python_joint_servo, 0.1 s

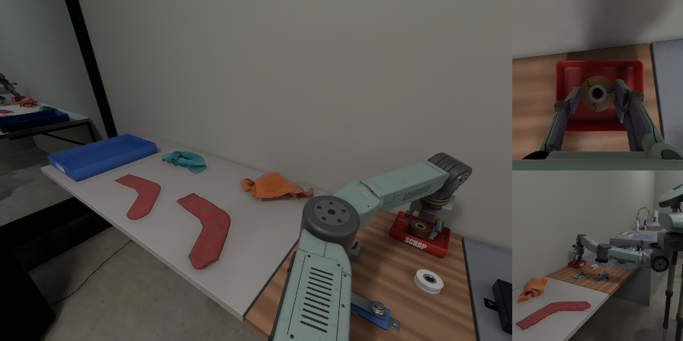R joints 1 99 91 56 92 75 -28, 886 -369 46, 33 -18 -93, -50 -87 -1, 54. Torso joints 585. Base. Camera 246 18 524, 87 18 -46, 20 -98 0
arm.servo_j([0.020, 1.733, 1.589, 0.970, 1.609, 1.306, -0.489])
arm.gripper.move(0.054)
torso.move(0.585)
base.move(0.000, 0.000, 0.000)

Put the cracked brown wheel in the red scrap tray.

arm.servo_j([0.017, 1.716, 1.598, 0.979, 1.619, 1.286, -0.489])
arm.gripper.move(0.045)
